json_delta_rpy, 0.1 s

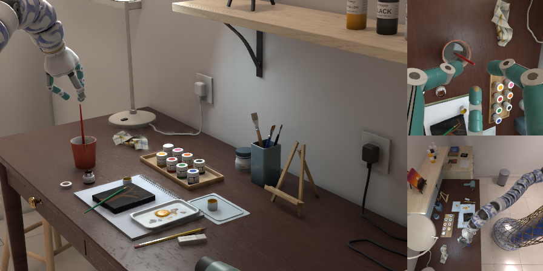R 307 690 221, 10 46 -88, 94 24 23, 35, tips 0 -26 147, 22 13 147, -22 13 146. Camera 997 -959 711, -19 92 -33, 98 19 -2

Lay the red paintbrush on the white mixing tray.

{"arm": {"position": {"x": 1.1, "y": 3.8, "z": -6.6}}}
